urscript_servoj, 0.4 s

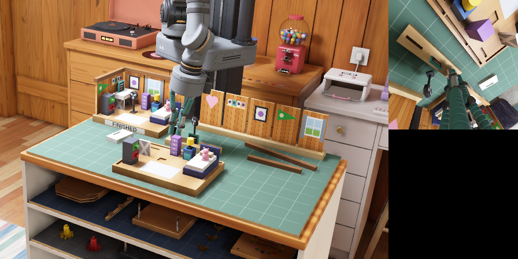R joints -36 -25 39 122 -26 30 -44, 360 323 54, 7 -16 -99, 92 40 0, 12. Torso joints 837. Base. Camera 1321 1458 681, -62 -68 -38, -76 65 7
servoj([-0.6293, -0.4348, 0.6847, 2.1308, -0.4458, 0.5231, -0.7596])
rq_move(232)
set_torso([0.837])
set_base([0.000, 0.000, 0.0000])

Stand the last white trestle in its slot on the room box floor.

servoj([-0.6307, -0.4340, 0.6427, 2.1349, -0.4351, 0.5652, -0.7947])
rq_move(238)
